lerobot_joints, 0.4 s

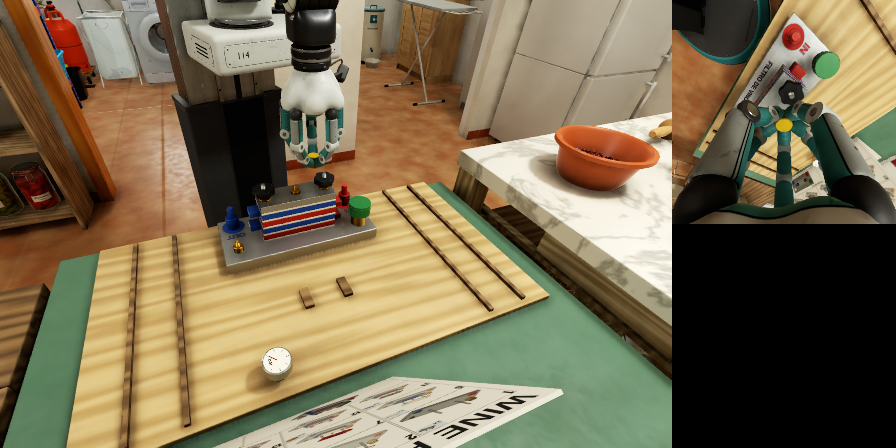R joints 10 19 129 1 32 20, 453 -67 190, 0 0 -100, 86 -50 0, 14, tips 0 -15 146, 15 -5 147, 9 12 146, -9 12 146, -14 -5 146. Torso joints 754. Base. Camera 914 -370 481, -61 48 -63, 60 80 3
{"j1.pos": 9.9, "j2.pos": 18.6, "j3.pos": 129.3, "j4.pos": 0.5, "j5.pos": 31.9, "j6.pos": 19.8, "grip.pos": 9, "thumb_x.pos": 0.0, "thumb_y.pos": -15.4, "thumb_z.pos": 146.0, "index_x.pos": 14.5, "index_y.pos": -4.9, "index_z.pos": 146.5, "middle_x.pos": 9.0, "middle_y.pos": 11.8, "middle_z.pos": 145.9, "ring_x.pos": -8.6, "ring_y.pos": 12.0, "ring_z.pos": 146.3, "little_x.pos": -14.4, "little_y.pos": -4.7, "little_z.pos": 146.0, "t1.pos": 754.3, "forward.pos": 0.0, "left.pos": 0.0, "turn_left.pos": 0.0}

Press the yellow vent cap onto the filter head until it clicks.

{"j1.pos": 15.2, "j2.pos": 21.9, "j3.pos": 129.5, "j4.pos": 0.5, "j5.pos": 28.7, "j6.pos": -1.5, "grip.pos": 0, "thumb_x.pos": 0.0, "thumb_y.pos": 0.7, "thumb_z.pos": 135.9, "index_x.pos": -8.5, "index_y.pos": 3.8, "index_z.pos": 130.5, "middle_x.pos": -4.7, "middle_y.pos": -6.3, "middle_z.pos": 131.9, "ring_x.pos": 5.5, "ring_y.pos": -6.9, "ring_z.pos": 131.3, "little_x.pos": 7.5, "little_y.pos": 0.7, "little_z.pos": 132.0, "t1.pos": 754.3, "forward.pos": 0.0, "left.pos": 0.0, "turn_left.pos": 0.0}
